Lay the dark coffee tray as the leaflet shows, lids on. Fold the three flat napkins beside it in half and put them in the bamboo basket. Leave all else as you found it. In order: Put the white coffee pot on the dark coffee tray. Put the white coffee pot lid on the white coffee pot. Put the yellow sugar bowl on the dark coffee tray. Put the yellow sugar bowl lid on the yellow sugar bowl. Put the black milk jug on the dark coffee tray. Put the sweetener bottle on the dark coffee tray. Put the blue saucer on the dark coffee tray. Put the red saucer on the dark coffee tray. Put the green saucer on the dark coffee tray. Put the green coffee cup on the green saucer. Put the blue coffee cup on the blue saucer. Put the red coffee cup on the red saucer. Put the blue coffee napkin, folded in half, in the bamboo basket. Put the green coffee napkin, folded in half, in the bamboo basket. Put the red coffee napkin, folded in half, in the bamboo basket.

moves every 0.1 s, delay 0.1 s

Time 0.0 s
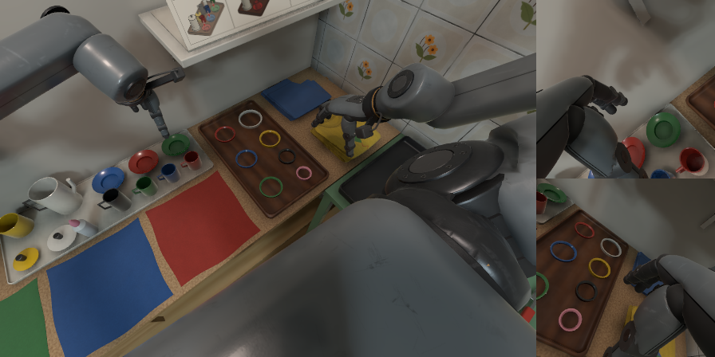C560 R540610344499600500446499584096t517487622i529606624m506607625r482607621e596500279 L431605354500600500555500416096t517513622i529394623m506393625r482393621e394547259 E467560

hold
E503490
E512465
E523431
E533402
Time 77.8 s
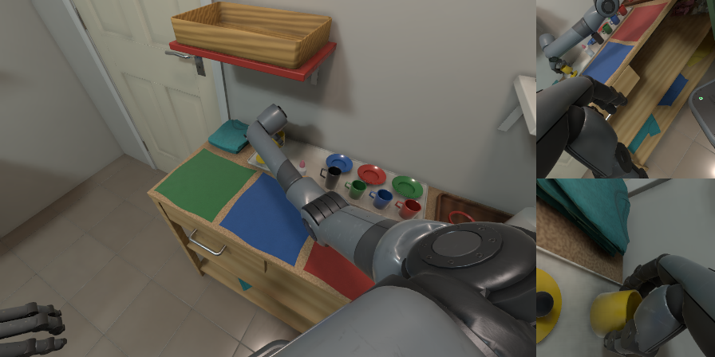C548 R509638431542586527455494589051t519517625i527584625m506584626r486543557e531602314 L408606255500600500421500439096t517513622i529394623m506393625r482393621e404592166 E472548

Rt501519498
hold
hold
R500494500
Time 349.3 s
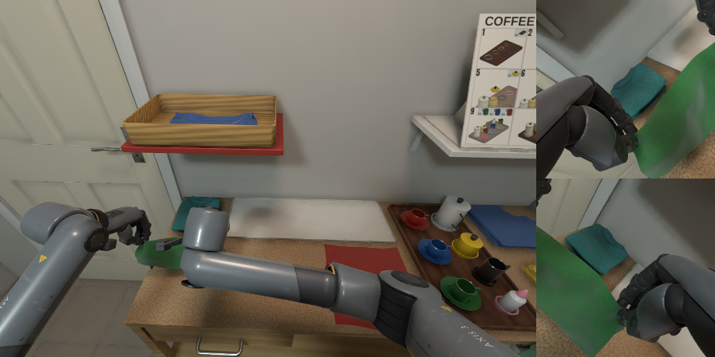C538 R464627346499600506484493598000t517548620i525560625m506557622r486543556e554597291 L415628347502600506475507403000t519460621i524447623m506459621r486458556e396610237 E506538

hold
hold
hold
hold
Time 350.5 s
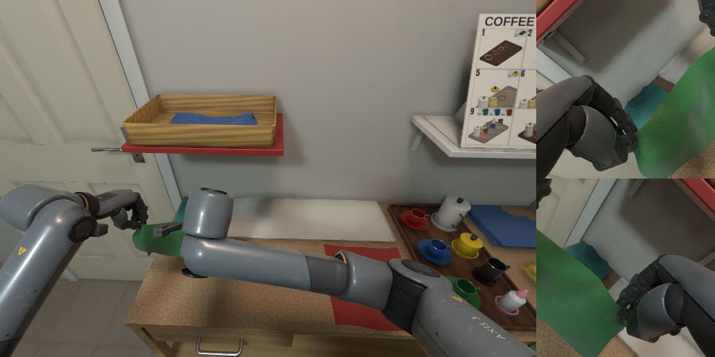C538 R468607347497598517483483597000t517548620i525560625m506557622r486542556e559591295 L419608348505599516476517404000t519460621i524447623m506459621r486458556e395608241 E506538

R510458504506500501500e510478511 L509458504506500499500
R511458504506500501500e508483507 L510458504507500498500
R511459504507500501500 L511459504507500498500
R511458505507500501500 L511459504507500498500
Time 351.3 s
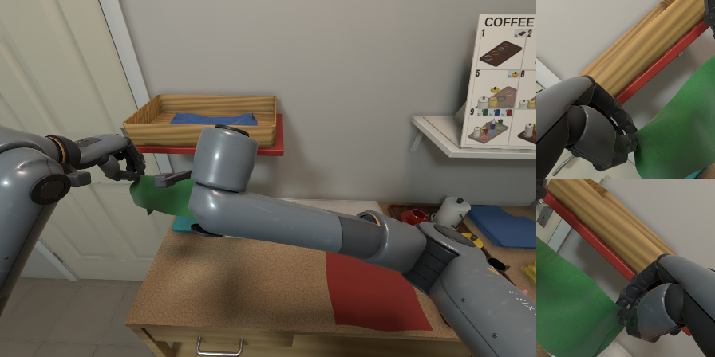C538 R476573351494593535484464592000t517548620i525559625m506557622r486543556e564579300 L427574353509593534478536409000t519460621i524447623m506459621r486458556e392603255 E506538

R509459507506500501500 L509460506506500498500
R509460507506500501500 L508461506506501498500
R508462507506500501500 L507462507506501499500
R507464507506500501500 L507463507506500499500
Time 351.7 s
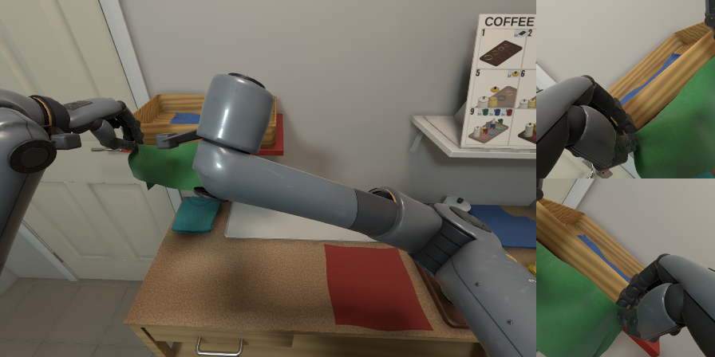C538 R481553355492589544484455588000t517547620i525559625m506557622r486543556e566569303 L431555356511589543478545413000t519460621i524447623m506459621r486458556e390594269 E506538

R507467507505500501500 L507467506505500499500
R506474505504500501500 L505475504504500499500
R503483503 L503483503503500499500
R501492501e502493501 L502491501
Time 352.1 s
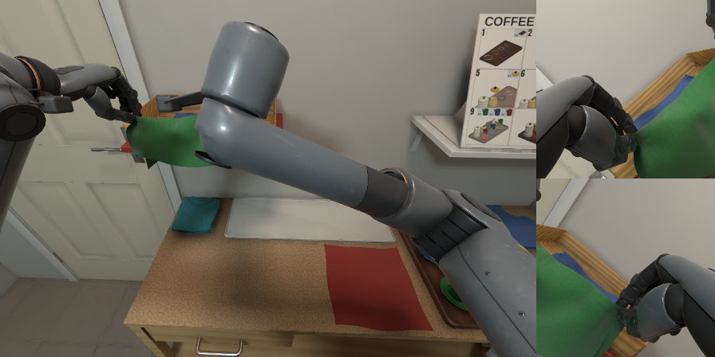C538 R483543357491587549485450585000t517547620i525559625m506557622r486543556e566565304 L433544358512587548479549416000t519460621i524447623m506459621r486458556e390589274 E506538

R500498500501500500500
L500500500
hold
hold
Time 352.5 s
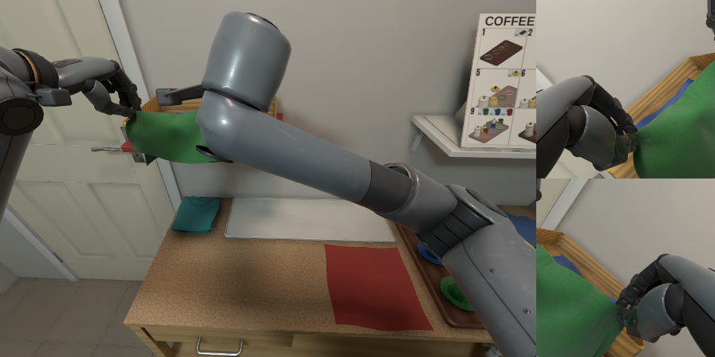C538 R483541357491586550485449585000t517547620i525559625m506557622r486543556e567563304 L434543359513586549479550416000t519460621i524447623m506459621r486458556e390588275 E506538

hold
hold
L500500500
hold
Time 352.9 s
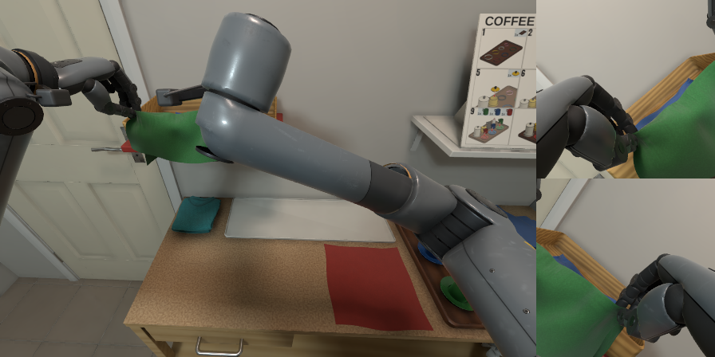C538 R483541357491586550485449585000t517547620i525559625m506557622r486543556e567563304 L434543359513586549479550416000t519460621i524447623m506459621r486458556e390588275 E506538

hold
R500500503499501500500 L500500503
R500500509 L500500508499500501500
R499500515498501500500 L498501515
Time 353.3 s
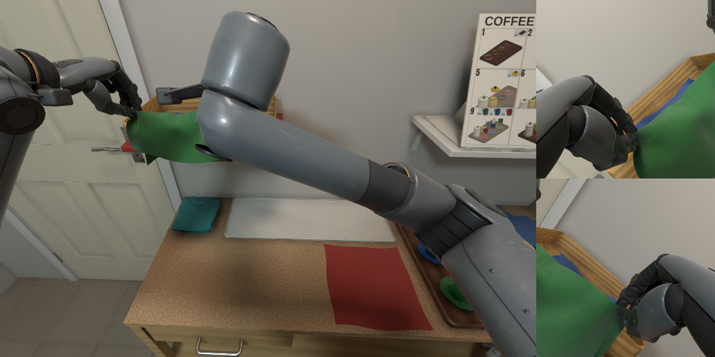C538 R483541358492587549486450586000t517547620i525559625m506557622r486543556e566563304 L434543360513587549479550416000t519460621i524447623m506459621r486458556e390588276 E506538

R498501521498500500500 L497501520498500501500
R498501524498500500500 L497501524498500500500
R499501525498500500500 L498501525498500500500
R500502524498500500500 L499502524498500501500
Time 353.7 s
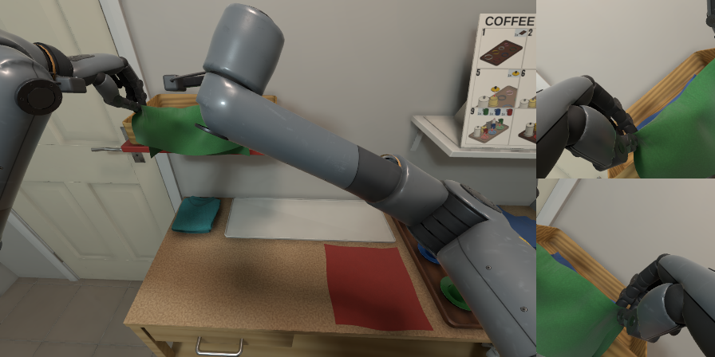C538 R482542367492588546486453587000t517547620i525559625m506557622r486543556e564561305 L432543369512588546479547414000t519460621i524447623m506459621r486458556e390584279 E506538

R502502523498500500500 L501502524498500501500
R503503523498500499500 L503502523498500501500
R504503523498500500500 L504502522498500501500
R504505522497500500500 L504504522498500501500
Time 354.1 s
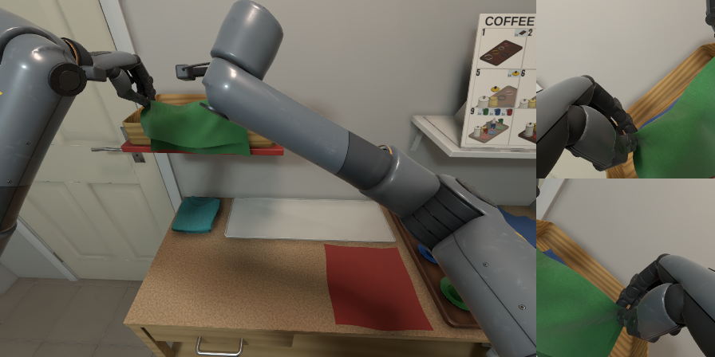C538 R483543377493590543485457589000t517547620i525559625m506557622r486543556e562559305 L433544379510590542478543413000t519459621i524447623m506459621r486458556e392579285 E506538

R505506521497500500500 L505506521497500500500
R504508519497500500500e499495500 L505508520497500500500
R504509519497500500500 L504509519497500501500i499513494
R504510518497500499500 L504510519496500501500
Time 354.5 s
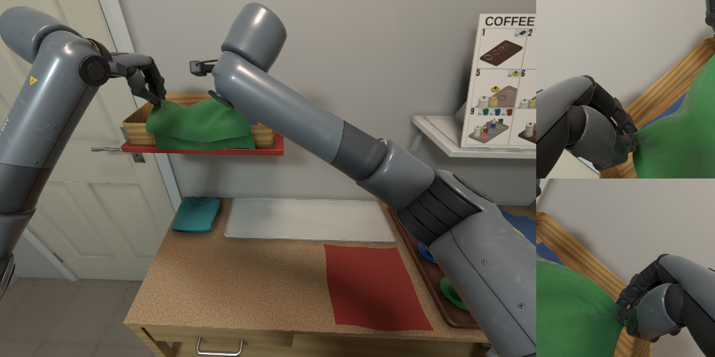C538 R485546386493592538485461591000t517548620i525559625m506557622r486543556e560558305 L435548388510592538478539411000t519459621i524447623m506459621r486458556e395576290 E506538

R503511518496500499500 L505511519496500501500
R503511518496500499500 L504511518497500501500
R504511518497500500500 L503511518497500501500
R503511517497500500500 L503510517497500501500
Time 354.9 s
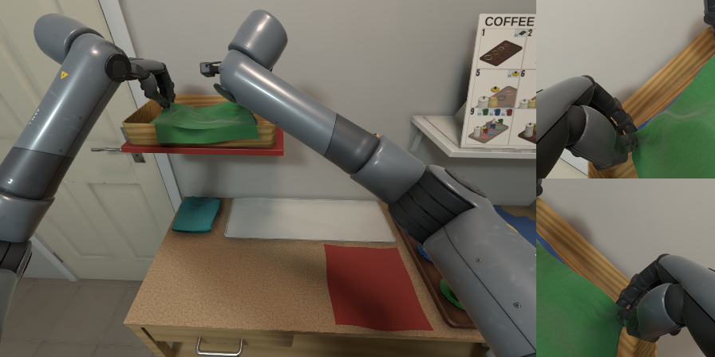C538 R486551394495594533485467593000t517548620i525559625m506557622r486543556e557556306 L436552396508594532477533409000t519459621i524447623m506459621r486458556e399574295 E506538

R503511517497500500500 L503510517497500501500
R502510517498500500500 L502510517498500501500t501478490
R501510516498500499500 L502510517498500501500
R501510515497500499500 L501510516498500501500
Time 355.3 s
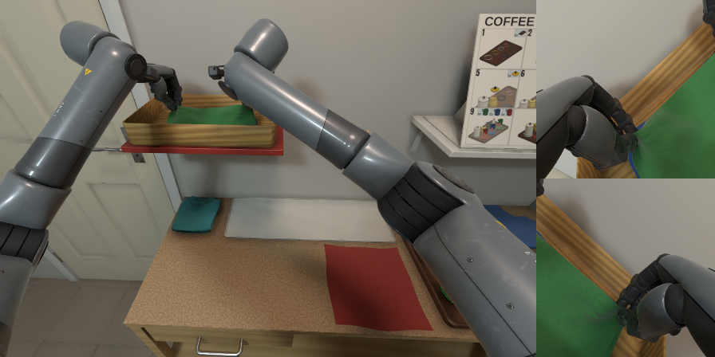C538 R487556402495596528484471594000t517548620i525559625m506557622r486543556e552554306 L437557403507596528477529407000t519459621i524447623m506459621r486458556e403572299 E506538

R501509514498500500500 L501510515498500501500
R501508513498500500500 L501508513498500500500
R501507511 L502506510498500500500
R501504508499500500500 L501504507
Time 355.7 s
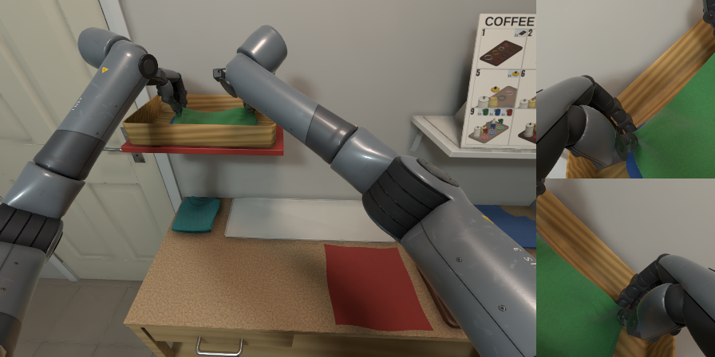C538 R488560408496597524484475596000t517548620i525559625m506557622r486543556e545551305 L437561410507597524476525406000t519458621i524446624m506459621r486458556e408570303 E506538

R501503505 L501504505500500501500
R500501502 L500502503
L500500501500500500500
R500500500
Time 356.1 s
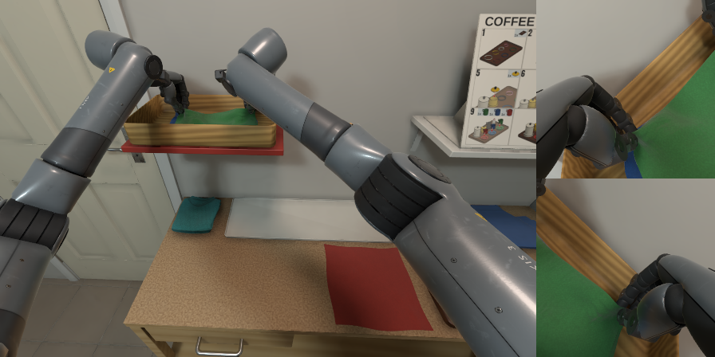C538 R488561410496597524484476596000t517548620i525559625m506557622r486543556e543550305 L437562412506597524476524406000t519458621i524446624m506459621r486458556e409569304 E506538

hold
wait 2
R500500501501500500500t503517492i499485495m500493497r500500501 L501499500501500500500t501483492i499511495m500504496r500500501
R499500503502499500500t501500499i500496498m500502500r500499505 L501499501502500500500t499497498i500499499m500490501r500501505
R499499503503499501500t500482503i501507500m500510502 L501499502503500499500t498513502i501487501m500475504r500502508
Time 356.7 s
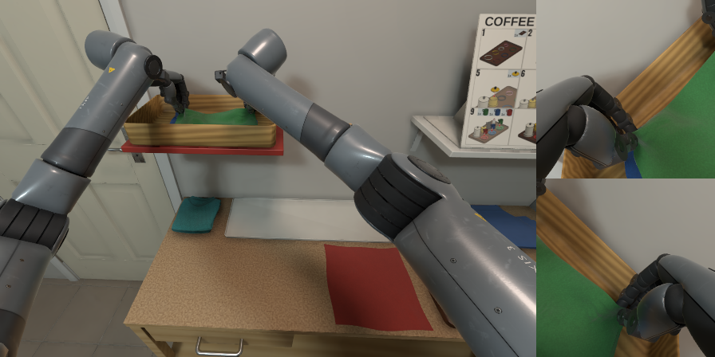C538 R488561410496597525484475595000t517547620i525559625m506557622r486542557e543550305 L438562412506597525476525406000t519458621i524446624m506459621r486458557e409569304 E506538

R500499503504500501500t500476503i501510500m500513502r500497507 L500500503504500499500t497519503i501485501m500478503r500500507
R501500504504501501500t500476503i501512500m500511502r500499507 L500500504504500499500t497521504i501486501m500478503r500501505
R501500504504500501500t500488501i501506500m500505501 L500500504504500499500t499511502i501493500m500489501r500501503
R501500504504500500500t500496500m500501500 L500500503503500499500t500503501i500498500m500494501r500501502
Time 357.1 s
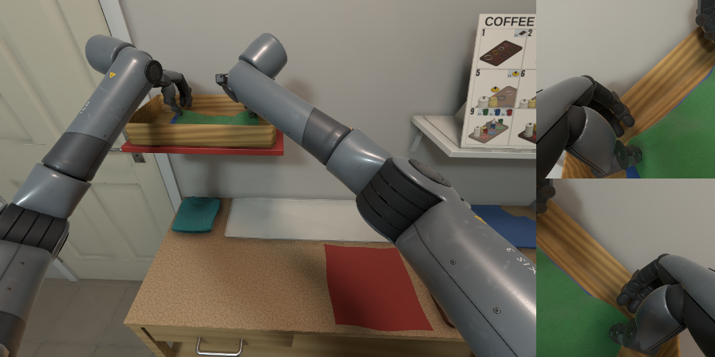C538 R487561412495595530484470594029t517524623i526570624m506570625r487540565e544552305 L438562413508595530477531408028t517476624i526430625m506433624r487459565e409571304 E506538

R501500503503500500500 L500500503503500499500t500499500i500501500m500499500
Rt500501500
R500499500 L501499500
R500496501501500500500 L501496500501500500500
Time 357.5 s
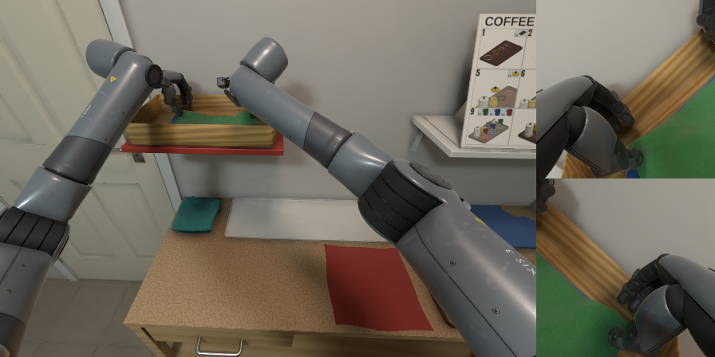C538 R488561413495594533484466593031t517523623i526570624m506570625r487541567e545553305 L438562415508594533477534409030t517476624i526430625m506430625r487460566e409572303 E506538

R500493501502500501500 L500493501502500500500
R501490502503500501500 L500490502502500499500
R501489502503500501500 L500489502502500499500
R501487501502500500500 L500487500503500500500
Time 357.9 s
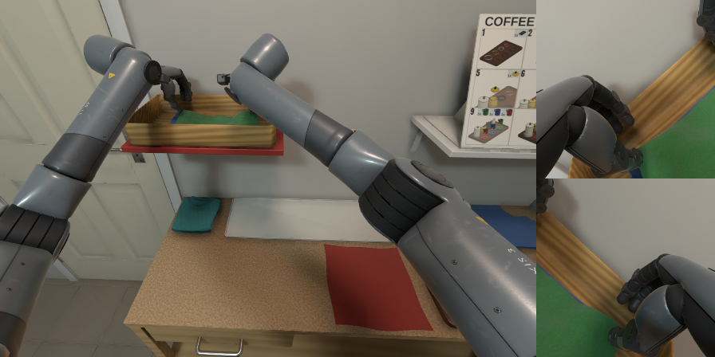C538 R488557414494593536484463592030t517524623i526570624m506570625r487541567e545552305 L438559415509593535477536410030t517476624i526430625m506430625r487460566e409571303 E506538

R500485499502500500500 L499485498
R499482495 L498482496501500499500
R499480492 L497480493
R500480488 L497480487500500500500
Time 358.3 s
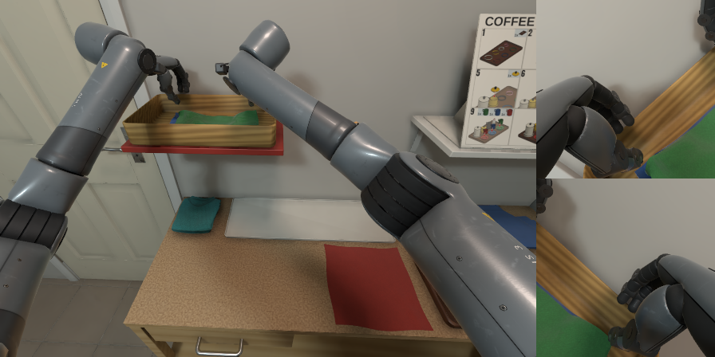C538 R488551413493592538484461591030t517524623i526570624m506570625r487541567e545550305 L437552414510592537478539411030t517476624i526430625m506430625r487460566e409569304 E506538

R499481483499500500500 L498481482499500501500
R499484477497500499500e512495501 L498484477498500501500
R498487474496500499500e512495501 L498487474497500501500
R498488472497500499500 L498489472496500501500
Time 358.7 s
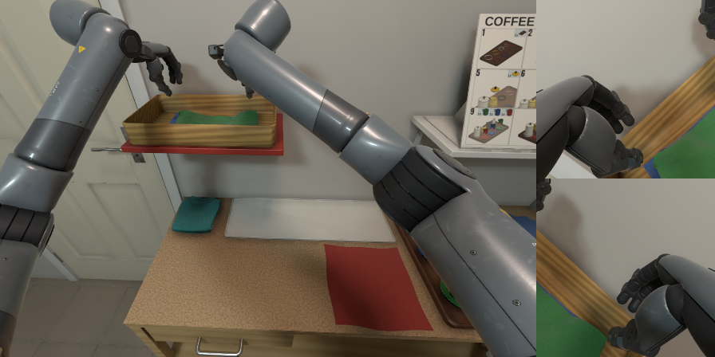C538 R487543405494593536484463592030t517524623i526570624m506570625r487541567e549548305 L436545406509593536477537410030t517476624i526430625m506430625r487460566e406567303 E506538

R498488471497500500500 L497488471496500501500
R498488471496500500500 L498488471496500500500
R498488471496500499500 L497488470497500500500
R498488471496500499500 L498488471497501501500
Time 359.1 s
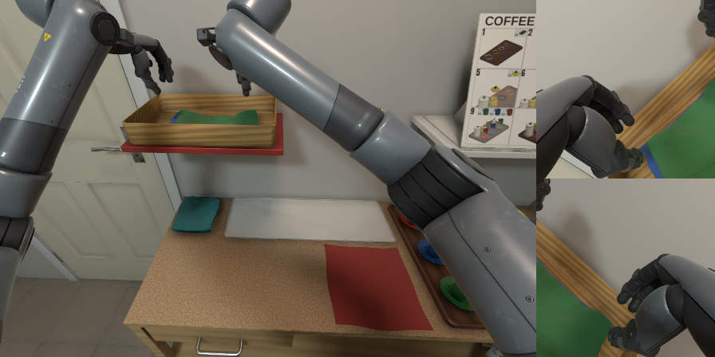C538 R486538392494595532484468593030t517524623i526570624m506570625r487541567e554548306 L435540394508595531477532408030t517476624i526430625m506430625r487460566e401566299 E506538

R498488472496500499500 L497489473496501501500
R498491478497499499500 L498491479
R499494485 L499494485498500501500
R500497493498500500500 L500497493
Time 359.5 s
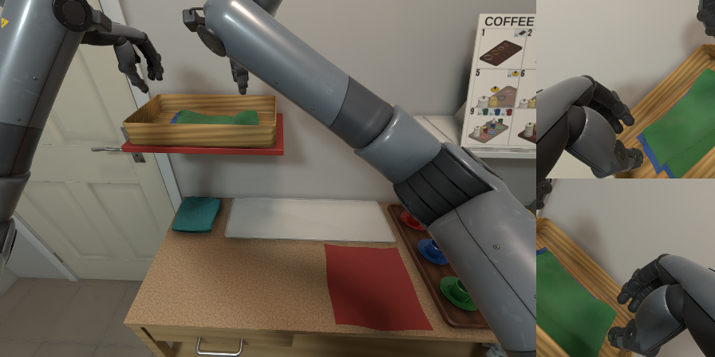C538 R485534381495596528483472594030t517524623i526570624m506570625r487541567e556547306 L434535382507596527476528407030t517476624i526430625m506430625r487460566e398565296 E506538

L500499498499500500500
hold
hold
R501498505498500499500 L502498506498500500500
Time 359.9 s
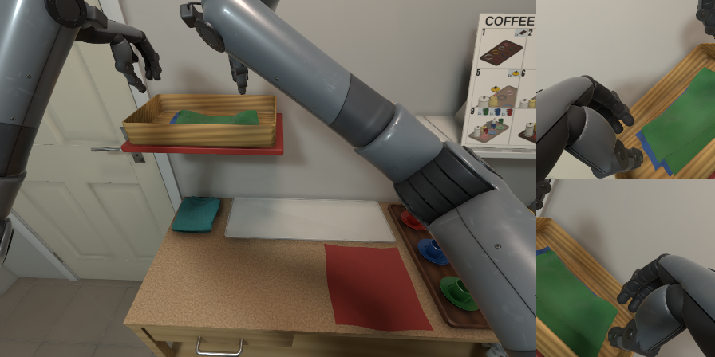C538 R486534381495596527484473595030t517524623i526570624m506570625r487541567e556547306 L434535382507596527476527407030t517476624i526430625m506430625r487460566e398565296 E506538

R502496510496500499500 L504495511495500501500
R502495513495500499500 L505495514494500502500
R503495515494500499500 L504495515494500502500
R503494514494500499500 L503494514494500502500
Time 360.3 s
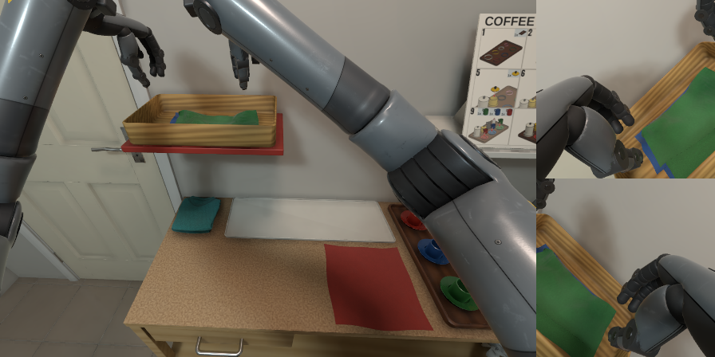C538 R486532385497598520483479596030t517524623i526570624m506570625r487541567e552543305 L435534386505598520476520405030t517476624i526430625m506430625r487460566e401560300 E506538

R502495511495500499500 L503495511495500501500
R501497506497500500500 L502497506497500501500
hold
hold
